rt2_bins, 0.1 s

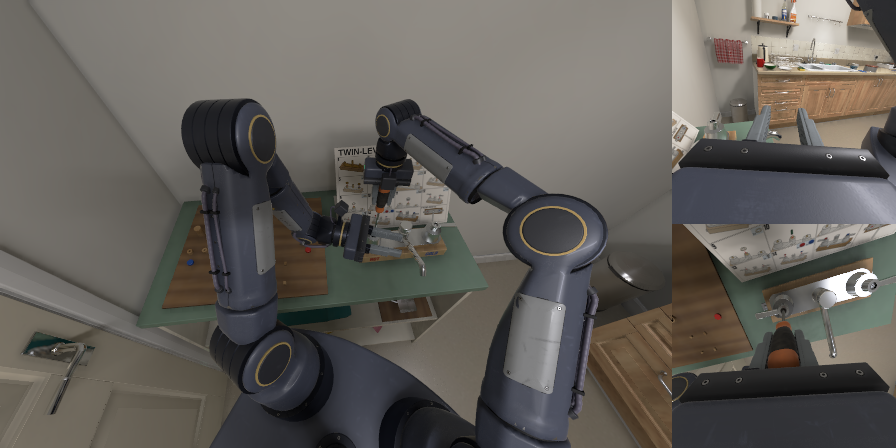R 504 115 1116, 0 -1 -100, 36 -93 1, 29. L 391 37 1099, 23 -97 -5, -97 -23 0, 36. Base. Head 25 52. Camera 41 33 1584, 56 26 -79, 43 -90 0

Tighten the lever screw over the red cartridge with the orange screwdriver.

0 127 128 128 128 128 87 254 128 128 128 128 128 128 172 128 128 128 128 128
